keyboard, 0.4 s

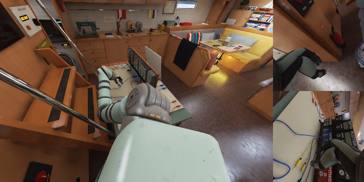R -118 519 598, 44 89 -14, 24 3 97, 14, tips 13 21 105, 13 59 105, 5 37 62. L -210 876 -379, 0 100 0, 91 0 -42, 22, tips 12 -22 104, 18 -57 105, 4 -57 105. Base. Head -75 44. Camera 1486, 2 71 71, 100 -3 0

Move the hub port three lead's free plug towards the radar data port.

R> a14 f38 s58 i2 q15 j17 x1 L> s1
